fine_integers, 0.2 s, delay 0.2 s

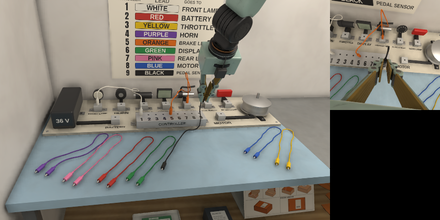R 706 452 1008, 44 -3 -90, -4 -100 1, 11. Base. Camera -120 771 1414, 86 -17 -49, -16 -99 6
70586,45249,100847,30392,-582,7060,1122,0,0,0

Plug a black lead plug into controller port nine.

73147,44858,97969,30081,-111,8985,1,-17,4,-1
